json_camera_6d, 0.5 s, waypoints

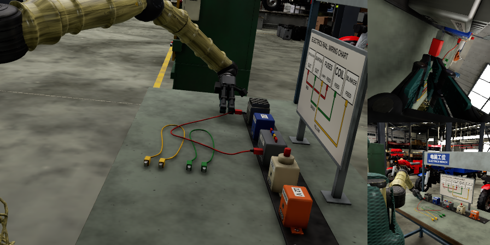R 160 -53 1567, -8 69 -72, 9 -71 -69, 7. Camera 477, 9 -94 -32
{"arm": {"position": [0.160, -0.053, 1.567], "rotation": [0.993, 0.116, 0.007, 0.089, -0.714, -0.695], "gripper": 0.007}}

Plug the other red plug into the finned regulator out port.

{"arm": {"position": [0.171, -0.051, 1.569], "rotation": [0.993, 0.115, 0.008, 0.088, -0.713, -0.695], "gripper": 0.000}}
